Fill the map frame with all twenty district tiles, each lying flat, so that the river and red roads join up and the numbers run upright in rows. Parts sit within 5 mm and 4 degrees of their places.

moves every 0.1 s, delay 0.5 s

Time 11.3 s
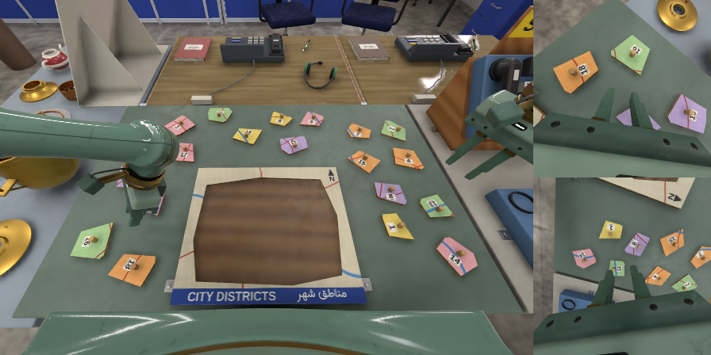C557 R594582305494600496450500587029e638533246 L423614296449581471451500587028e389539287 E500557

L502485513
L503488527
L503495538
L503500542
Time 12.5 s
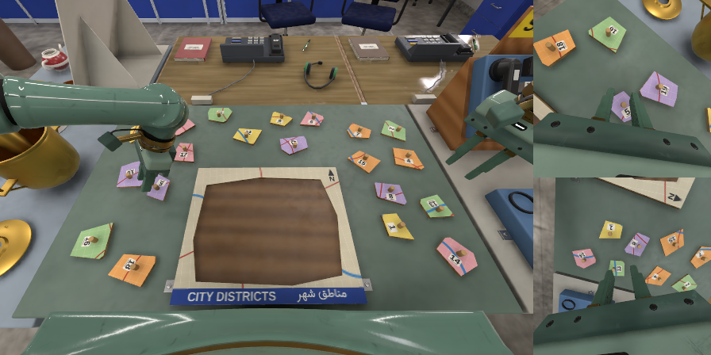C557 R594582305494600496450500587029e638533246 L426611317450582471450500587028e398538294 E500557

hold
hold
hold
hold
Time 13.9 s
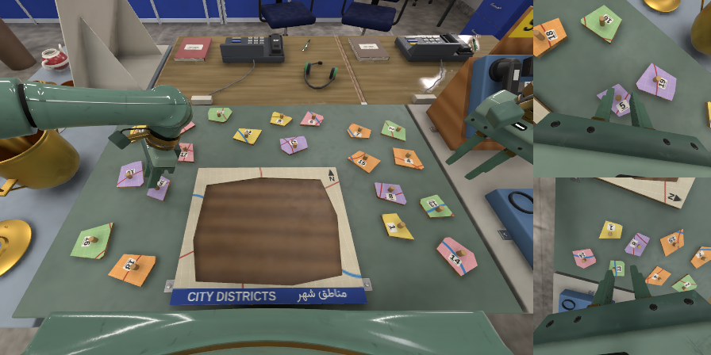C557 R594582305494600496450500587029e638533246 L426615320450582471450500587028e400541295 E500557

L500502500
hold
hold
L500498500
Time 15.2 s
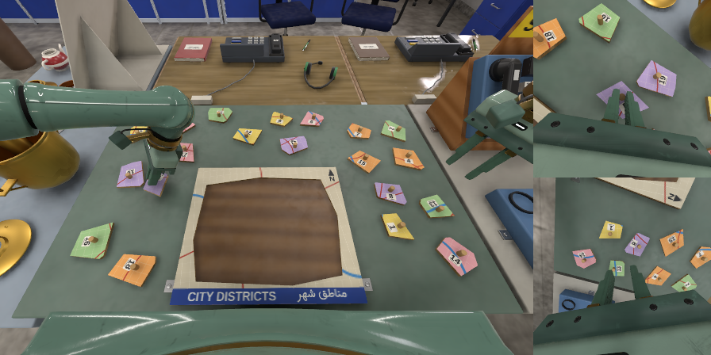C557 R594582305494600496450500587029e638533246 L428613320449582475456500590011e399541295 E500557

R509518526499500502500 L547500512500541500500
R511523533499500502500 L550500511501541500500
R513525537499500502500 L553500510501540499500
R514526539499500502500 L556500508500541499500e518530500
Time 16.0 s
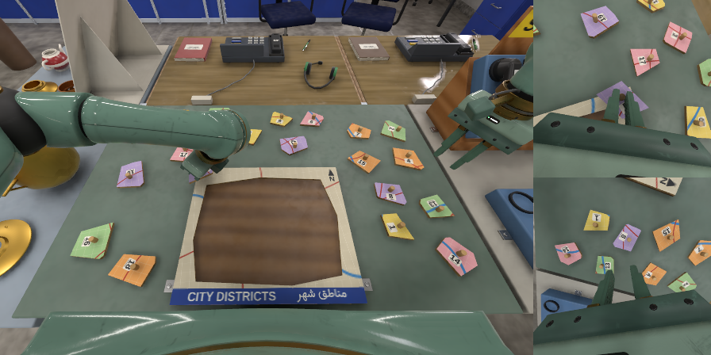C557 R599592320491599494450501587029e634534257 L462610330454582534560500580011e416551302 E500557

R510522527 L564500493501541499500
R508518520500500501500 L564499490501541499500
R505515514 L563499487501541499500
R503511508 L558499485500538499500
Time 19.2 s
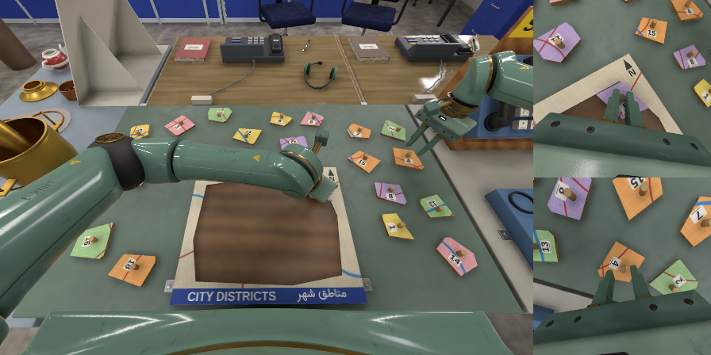C557 R609617346485598491450500587029e619544281 L535616320539582541573499432011e441569300 E500557

L500501500
R500500499
hold
R500498499 L499498499
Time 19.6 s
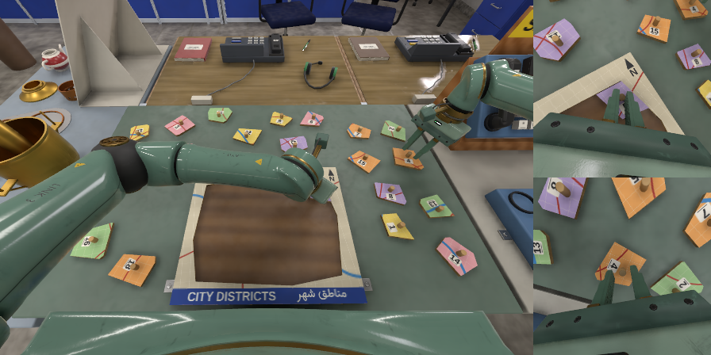C557 R608620346484598491450499587029e618546281 L536619320538582542574500432011e442570300 E500557

R500489499 L499489500
R498479499 L498479501500499500500
R490475497 L494477506499496501500
R480478493500499500500 L488481512498491501500
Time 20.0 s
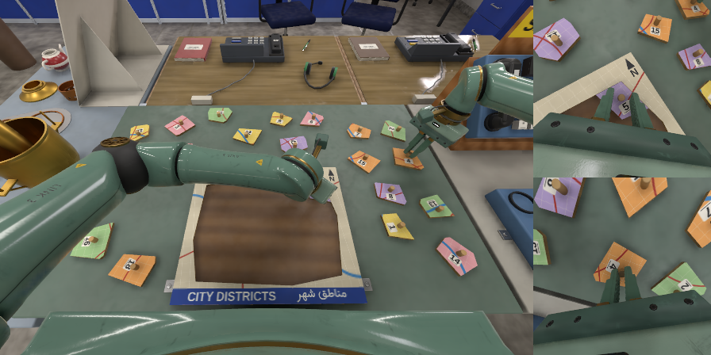C557 R608622346484598491450500587010e618547281 L536619321538582542574500432029e442570299 E500557

R466484489500498500500 L478488522496485502500
R452489485500497500500 L470495529495479504500
R442494482499497500500e500495500 L464499535494475504500
R438498481499497501500e495497506 L462500536493473504500
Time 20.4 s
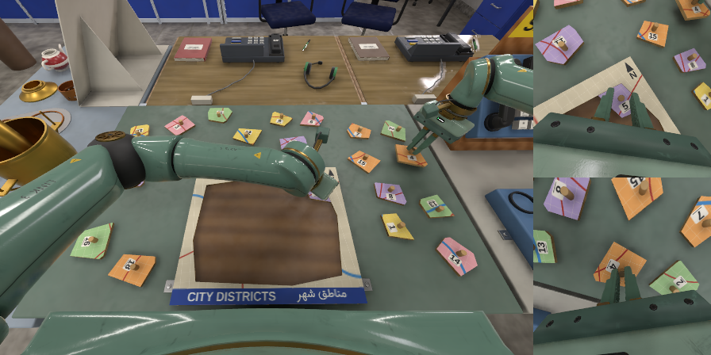C557 R608616346484598492450499587010e619544280 L535614321538582542574500433029e441568300 E500557

R436500480500497501500 L461500535492472503500
R435500480500496501500 L462499533492472502500
R434499479500496501500 L463499532492472501500
R435499480499497501500 L465499530492472501500
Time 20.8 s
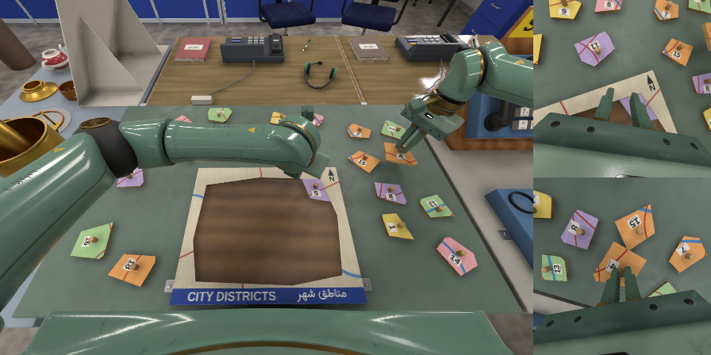C557 R589610340486599491447500585010e622540278 L523610333522587544590499457029e439562303 E500557

R436500480500497501500 L466500529492472500500
R437500480500497501500 L468499529492473499500
R440499481500497501500 L470499528493473498500
R445500482500497500500 L474499526494474498500
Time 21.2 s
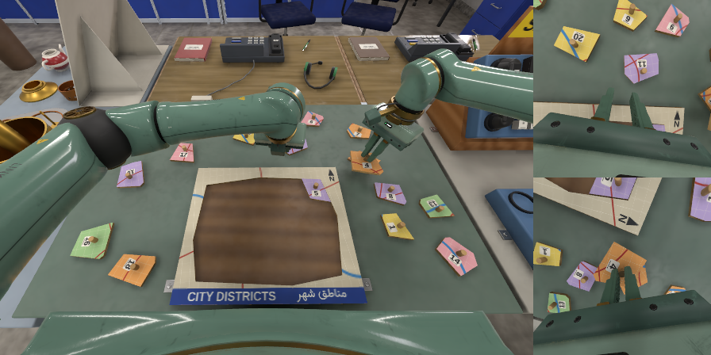C557 R562610332486599490443500582010e617541283 L508610347502592538600499496029e437558304 E500557

R455505485500497500500 L479504523495477497500
R466509489 L483510519496482497500
R477512493500499501500 L488513514497487498500
R486512495 L491513509498491499500
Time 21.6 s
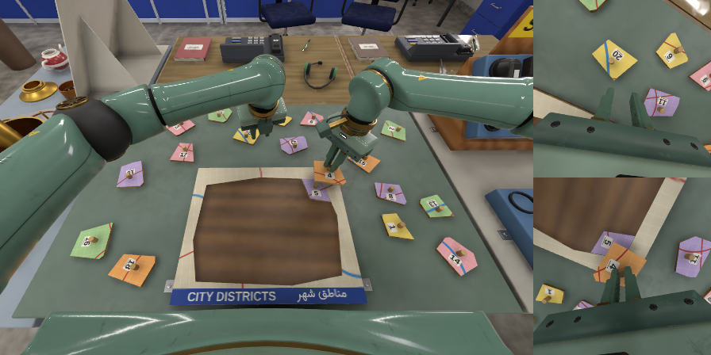C557 R539610325486598490440500580010e609543290 L495610357491596526595500531029e438556305 E500557

R493509497 L496509505500495499500
R498506498 L499506502
R500503499 L500503500500499500500
L500501500500500500500
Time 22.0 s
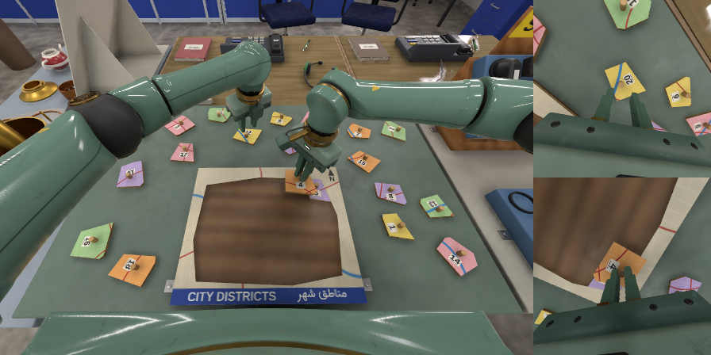C557 R522613319487598489437500578010e596545298 L487613366489598515581500559029e443554305 E500557

hold
hold
L500500499
R500500500
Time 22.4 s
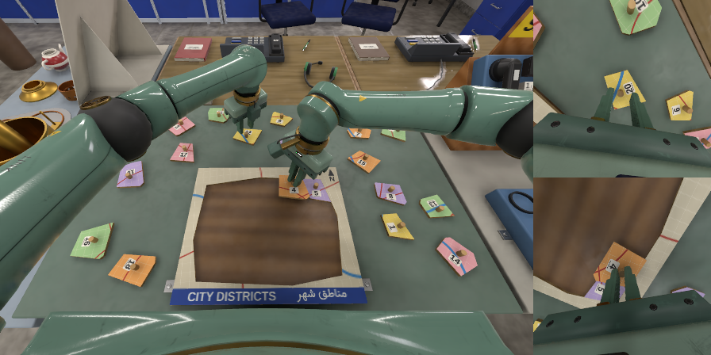C557 R519617318486598489437500578010e593548299 L485617368489599513577500564029e446555305 E500557

hold
hold
R500499499500499500500 L500501498500499500500
R501499498 L500503497499499500500
R501503498 L500506497
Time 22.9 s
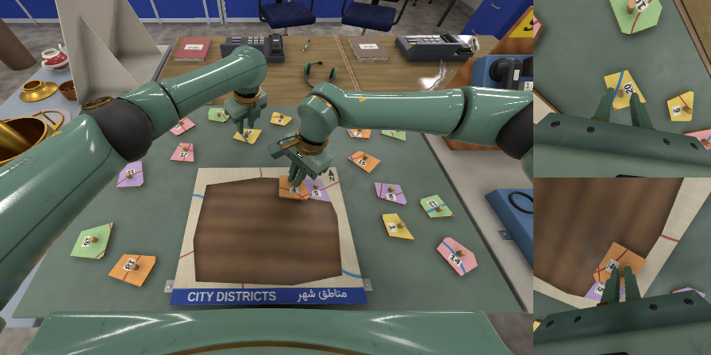C557 R519617319486598489437500578010e593548299 L485617368489599513577500564029e446556305 E500557

R501506499 L501507497
R500507501 L501508498
R500504502 L500507499
R500503501 L500506500
R500502500500500500518 L500503500500500500471
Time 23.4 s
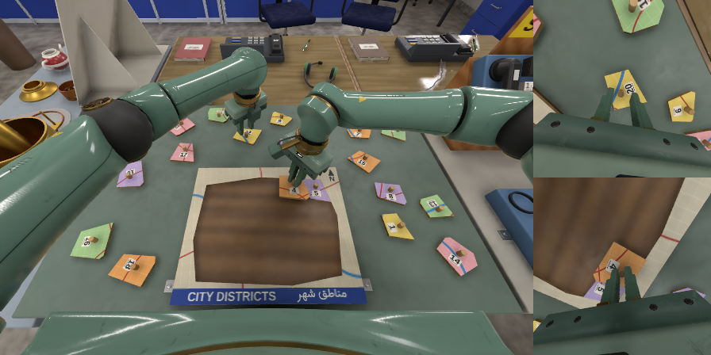C557 R520617318486598489436500577010e594549298 L485618368489599512576501565029e447556304 E500557

hold
L500500499
hold
R500497499 L500498499
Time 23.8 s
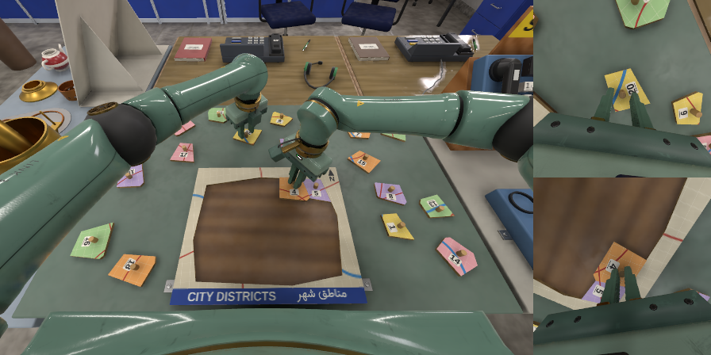C557 R520619319486598489436500577010e593550298 L485622367489599512576501565029e447558304 E500557

R500489499 L500489499
R501479498500501500500 L501479498500501500500
R508476495500505500500 L504475492500507500500
R518479490499510501500 L510477483500516500500
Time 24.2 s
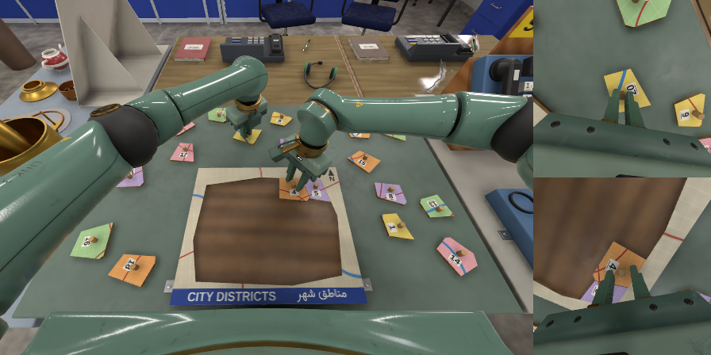C557 R520620319486598489436500577028e593550298 L485622367489599512576501565011e448558304 E500557

R531487483498517502500 L518483471500527500500
R542494477498524503500 L525488460499537500500
R551499473498529504500 L530494450499546501500
R556501472498532505500 L533498445499550501500
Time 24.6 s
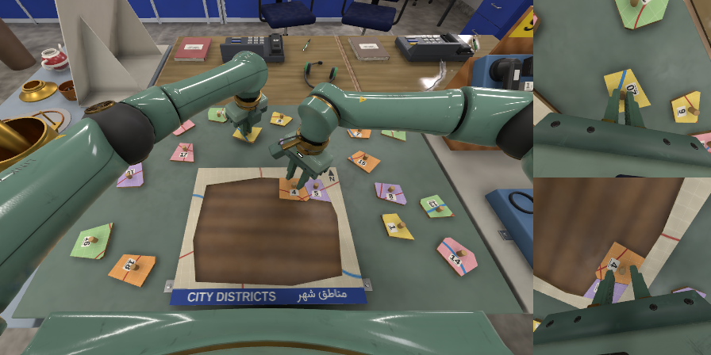C557 R520614318486598489437500578028e596546298 L486617367489599512577501564011e444556305 E500557

R558500473498533505500 L534500442499552500500
R558500474499533505500 L534501441499552500500
R558500475499531504500 L533501439499552500500
R556500477500530504500 L533500438499552500500
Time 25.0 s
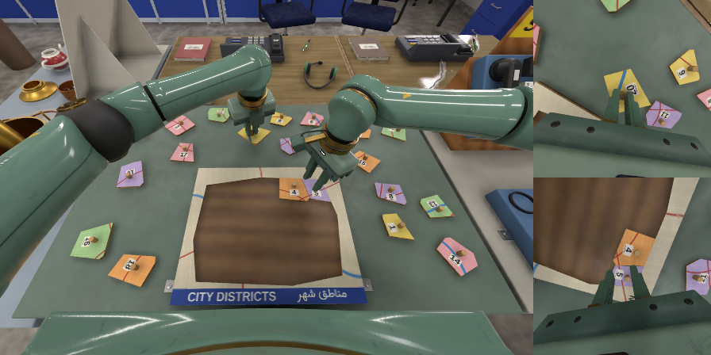C557 R534610311480598492461500592028e615547284 L494610354495599516597500525011e435557304 E500557

R550501481500526503500 L532500437499552500500
R542504484501522503500 L531500436499552500500
R531508489501516502500 L529501436499552500500
R523512492500511501500 L527501436499552500500e527514494
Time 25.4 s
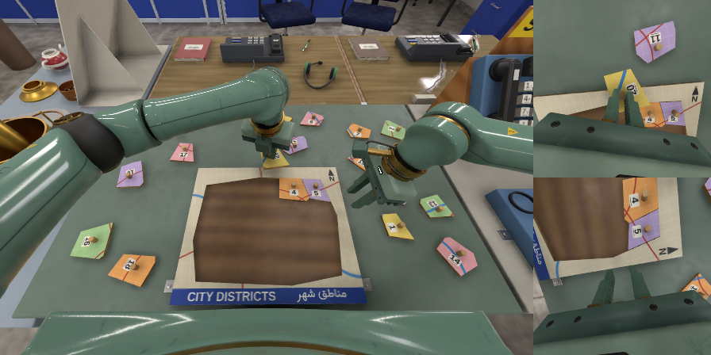C557 R555610301472596501502500600028e631546262 L506610334506598516592501462011e433561303 E500557

R513512496500506500500 L524500439499549500500e529513493
R505509498 L521501445499543500500e529511492
R501505499 L516506455499536500500e525512491
R500503499500500500500 L512511465499528500500e520514489
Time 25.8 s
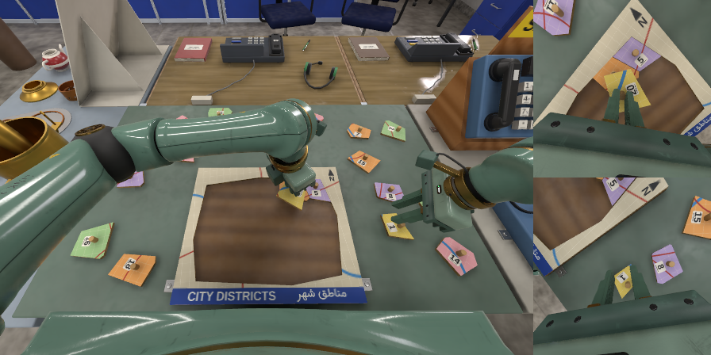C557 R576611293469594513539500592028e640539234 L519610309515599508542501409011e438566301 E500557

L508513477500519500500
R500500500 L505512485500511500500
L502509493500505500500
L501506497
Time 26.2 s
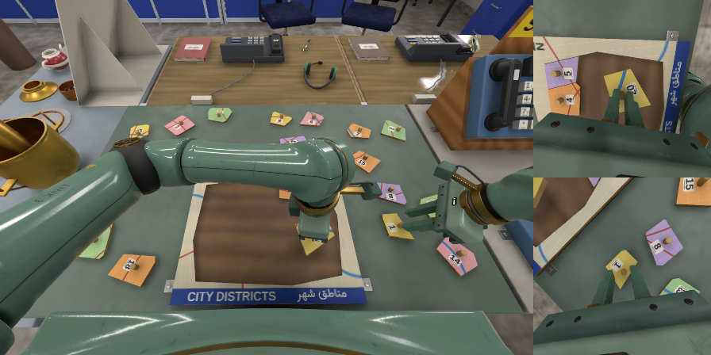C557 R582616291470594517549500587028e640537228 L530611281516599494467500406010e452572298 E500557

L500503500
hold
hold
L500500500
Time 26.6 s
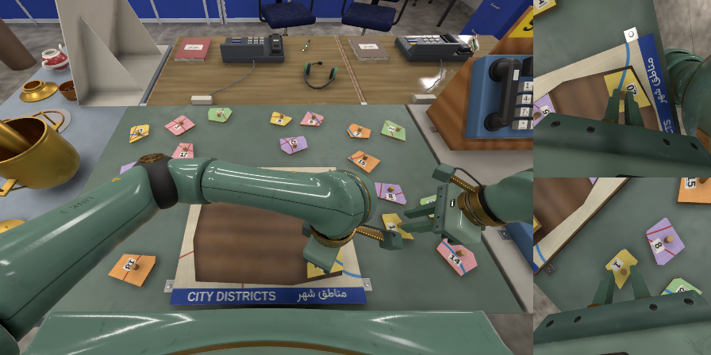C557 R582616291470594517549501587028e640537228 L533616272514599490445499417010e456577294 E500557

hold
hold
R500501500 L500499500500501499500
R500503499 L500500500
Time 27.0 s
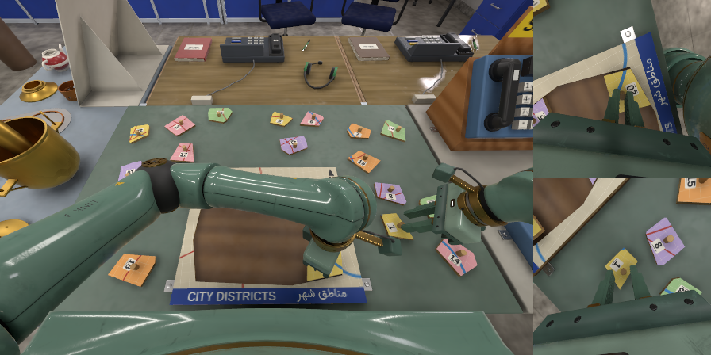C557 R582616291470594517549501587028e640537228 L533617272514599490445499417010e456577294 E500557

R500506499 L500503500500500499500
R500508500500501500500 L500507499
R500508500 L501507498
R499508499 L501504498
R499506499 L501502498
R500503500500500500472 L500502498500500500518
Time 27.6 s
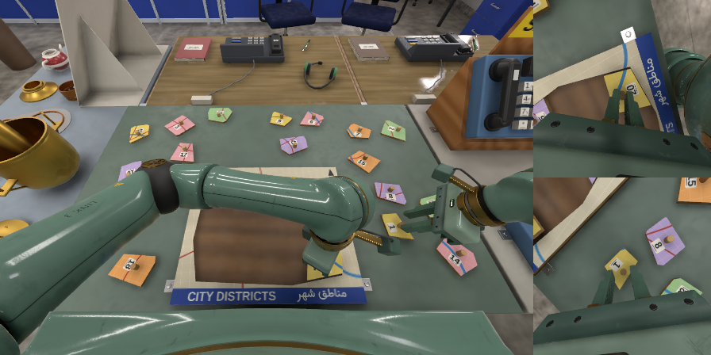C557 R583617291470594516549501587028e640537229 L533617272514598490444500417010e456578294 E500557

R500501500 L500501499
hold
hold
R500498500 L500498500
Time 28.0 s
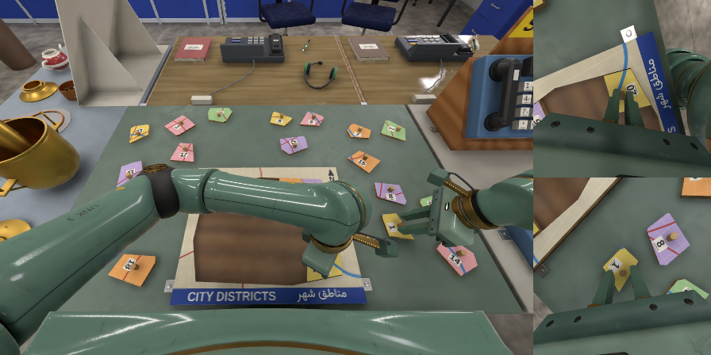C557 R583620291470594517550501587028e640538230 L534620272515598490444500417010e455580292 E500557

R500489499 L500489500
R500480499 L498479501500499500500
R499476500 L494476507500495499500
R500478500 L488479515500489499500
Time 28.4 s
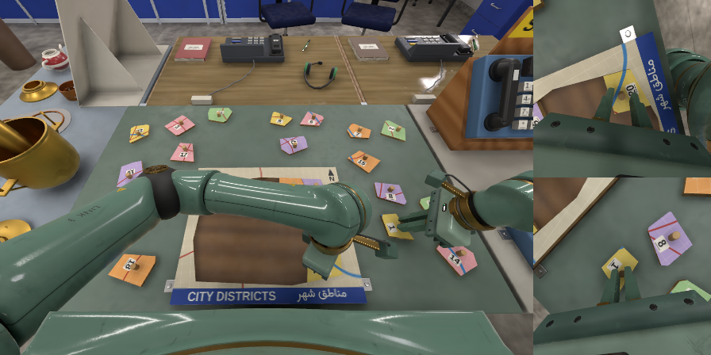C557 R582621291470594517550501587010e640539230 L534621272515598490444500417028e456580292 E500557

R499484500 L480487526499481499500
R498491500500499500500 L473494536499474499500e463497506
R490496502500497500500 L467498544499468498500e456500503
R480498504500493500500 L463499548500465498500e453498500
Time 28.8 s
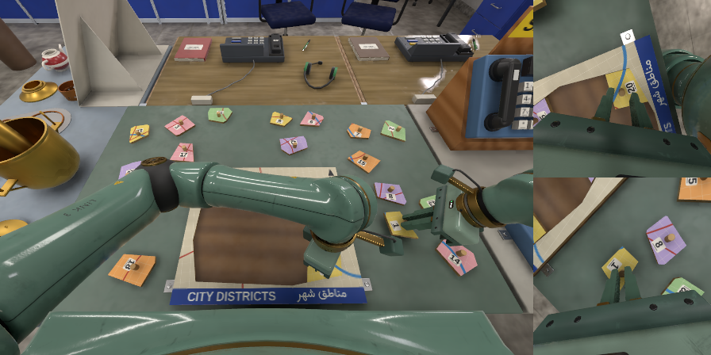C557 R583615291470594517550500587010e640537228 L533614273516598490447500415028e455575296 E500557

R464499508500488500500 L461499551500465498500e454496498
R451500511500484500500 L461500551500465498500e458495495
R440500513500480500500 L459501552500464499500e461495494
R436499514500478500500e477520572 L458500552501464499500
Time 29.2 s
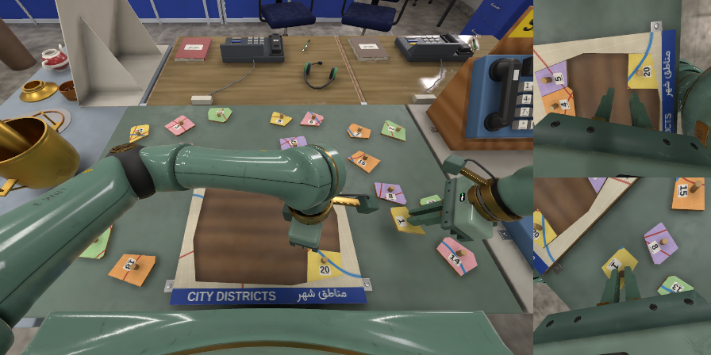C557 R582610291470594516549501587010e640536226 L524610285520598495473500404028e446573298 E500557

R433499513500477500500e468517574 L457499552502464498500
R435499513500477500500e461513569 L456499551502465498500
R435499513500477501500 L454499552502465499500
R436500513501478501500 L454499551502465499500
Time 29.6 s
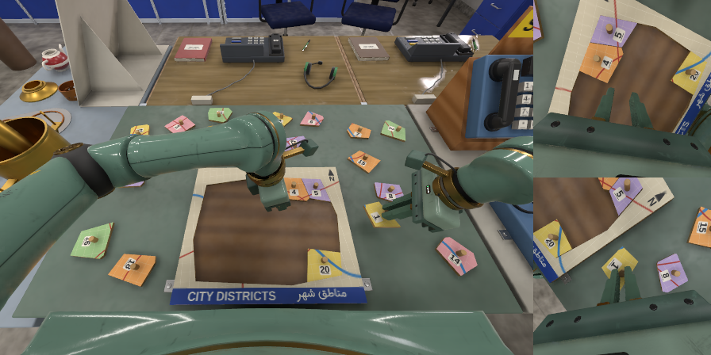C557 R563610296467594509528501596010e637544247 L506610309522597507530499405028e423571297 E500557

R436499514501478501500 L453499551502464499500
R436499514501477501500 L451499550503464500500
R437499514500477501500 L450499549503464500500
R439500514500478501500 L450499547503465500500
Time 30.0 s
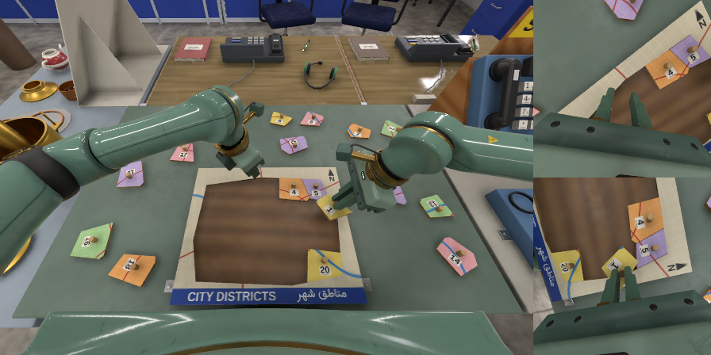C557 R539610300467594498499501600010e626549271 L490610328519597518570500428028e413569294 E500557

R440500514501478501500 L449499547503465500500
R440500515501477500500 L449499546503464500500
R444499515501478500500 L450498543503465501500
R450500514501481501500 L453499539502468501500
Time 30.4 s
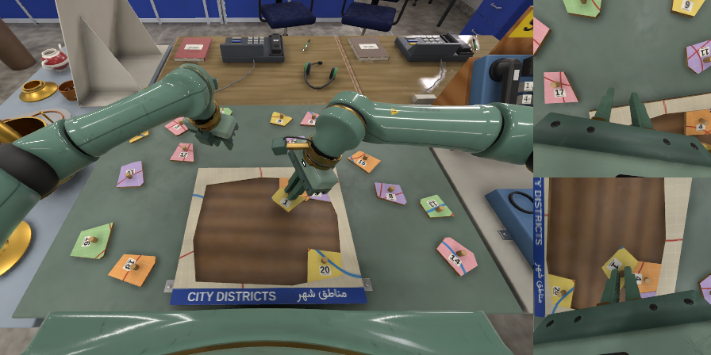C557 R512610306468594488466501594010e603552293 L470610349507596527596500472028e406566293 E500557

R460504511501485501500 L460504533502472501500
R469508509501488501500 L468510527502477502500
R479511507500492501500 L476512519502483502500
R488513505500495501500 L485512512502489501500
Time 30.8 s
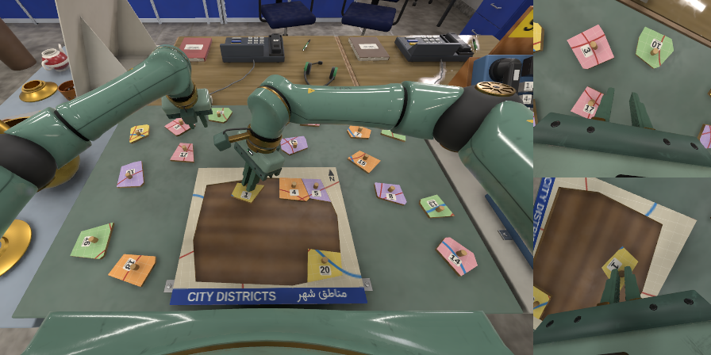C557 R484610313475594477434502575010e567549305 L446610370491595529595500530028e408562295 E500557

R495510503 L493509506501495501500
R499506501 L499506503501499501500
R500503500501500500500 L501502501
R501502500
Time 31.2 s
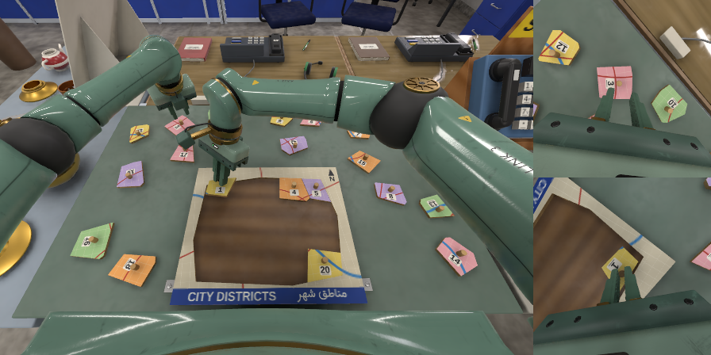C557 R471612317479594473422501563010e551549305 L432613381480595525581501559028e415560299 E500557

L500500499500500500500
hold
hold
hold
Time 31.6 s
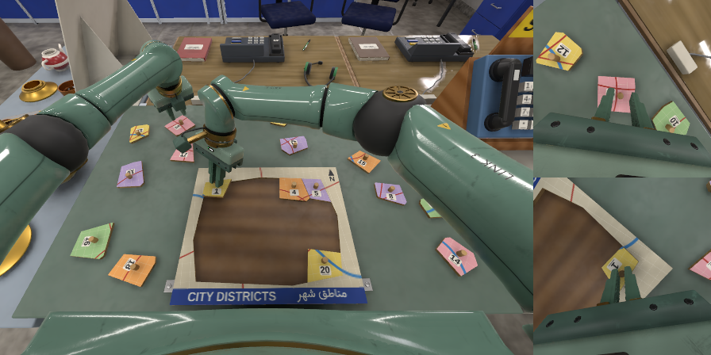C557 R469616318479594472420501561010e545551303 L429617383478594525576501564028e419559301 E500557

hold
hold
R500499499 L501501498
R500500499499501501500 L501504497499499499500
R500503499 L500506497
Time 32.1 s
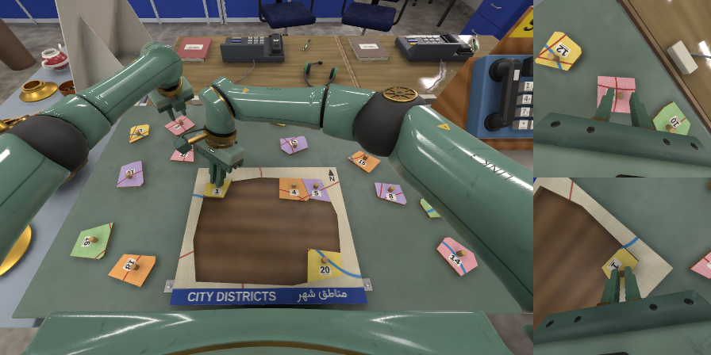C557 R469616318480594472420500560010e545551303 L429617383478594525576501564028e419560301 E500557

R500506499 L501508498
R499506500 L500508499
R497505502 L500507499
L500505500
R499502500501500500518 L500504500500500500472
hold
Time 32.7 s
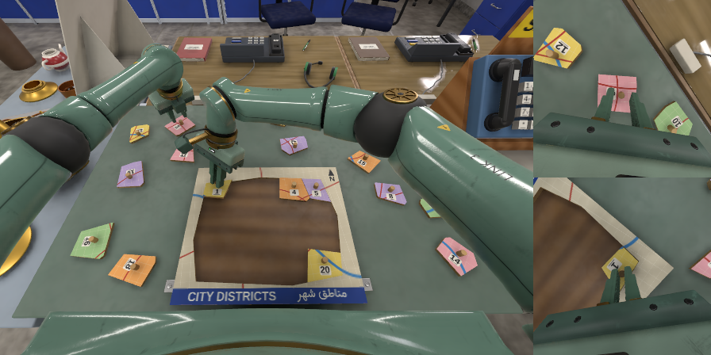C557 R469617318479594472421500561010e545552303 L429619383478595524576501565028e420560300 E500557

hold
hold
R501497500 L500497499
R501489500 L500488499
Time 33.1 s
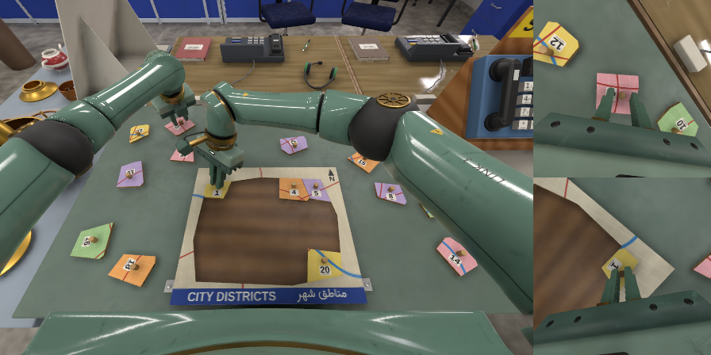C557 R468619318479593471421501561010e544553302 L429622382478595524576501565028e420562300 E500557

R502479500 L502479498
R509476501500501500500 L507475493500498500500
R519480504500503499500 L514478487500495500500
R533488508501505499500 L524482478500492500500
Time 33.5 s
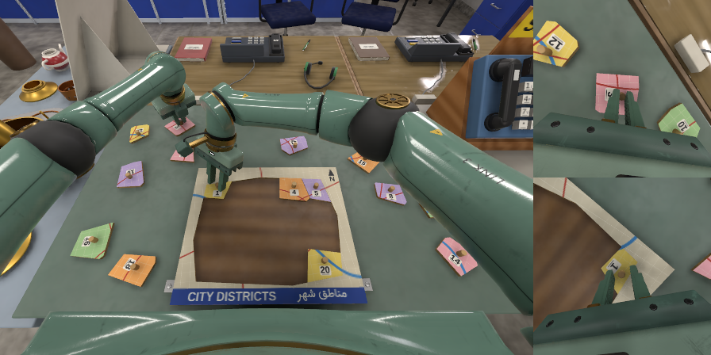C557 R468620318479594472421500561028e544553302 L429623383478595524576501565011e421562300 E500557

R546495512502507499500 L533487470500490500500
R556499514502509498500 L540493464499488500500
R561500515501509498500 L543498461499487500500e505502501
R564500515501509497500 L545501459499487500500
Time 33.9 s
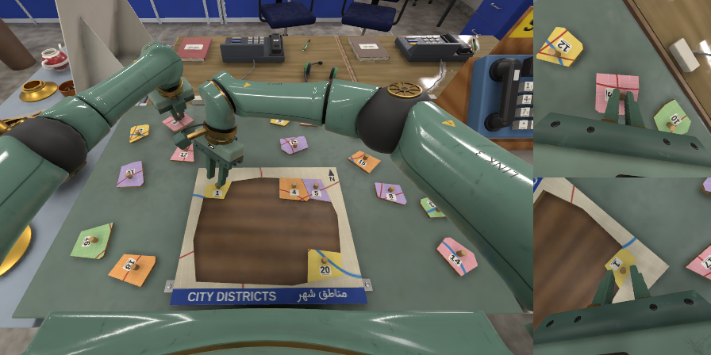C557 R470613319478594473421500561028e547549304 L430616381478595524575501566011e418560300 E500557

R564500515502510497500 L545501459499486499500
R563500515502510497500e549498487 L545501459499486499500
R564500515501509497500 L545501459499486500500
R564500515501509497500 L545501459498487500500
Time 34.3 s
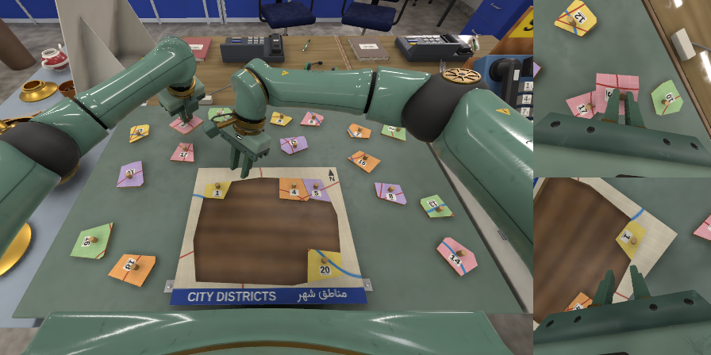C557 R490610324478595478429500570028e570546305 L445610369474594521564500577011e416562299 E500557

R564500514501509497500 L545501459498487500500
R564500514502510497500 L545500459499486500500
R563499514502510497500 L544500460499486500500
R563499514501509497500 L543500462499487500500
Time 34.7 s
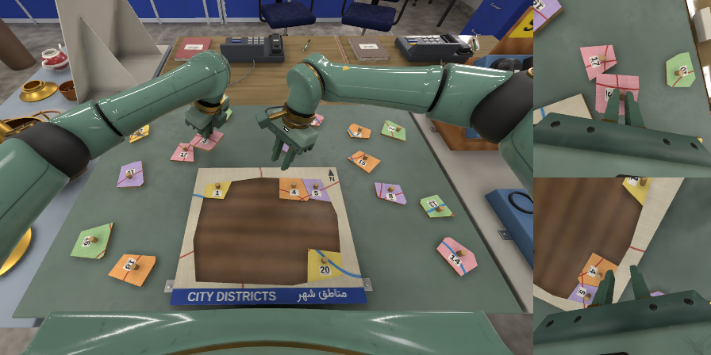C557 R516610330478596484439500580028e591545300 L463610352471594517549500587011e422561301 E500557

R560501513501508497500 L539501465499488500500
R552505512501508497500 L532505471500490500500
R544509510501507497500 L526510477500493500500
R532512507500505498500 L518513484499495500500
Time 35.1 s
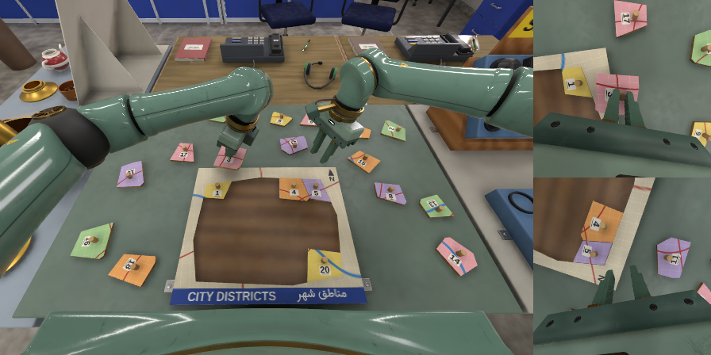C557 R540610336479597488449500586028e604543294 L479610338468594511534500594011e430557304 E500557

R522512504500503498500 L510512490
R512509502 L504509495500498499500
R505505501501501499500 L501506498
R501503500 L500503500
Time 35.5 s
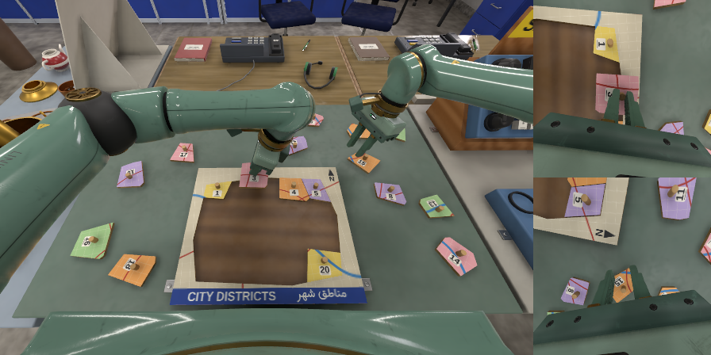C557 R567612342482598492462500592028e615542285 L497612323466594505516500599011e445553305 E500557

L500501500
hold
hold
hold
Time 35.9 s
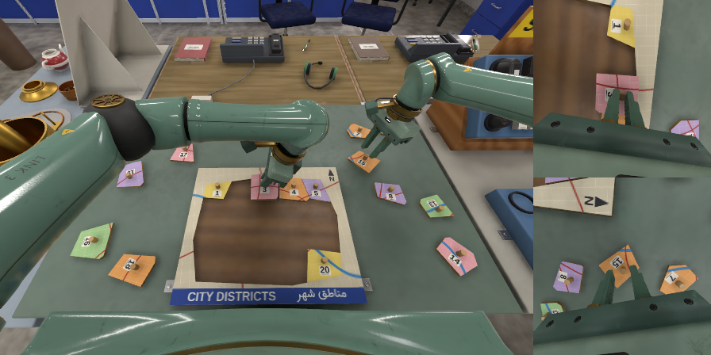C557 R575616344483598493465501594028e615543284 L500616319466594503512501599011e448555305 E500557

R500501500
R500504500 L501500500
R500506499 L501503500500501500500
R500507499 L501506500
R500507500 L501506501
R500507500 L502505502
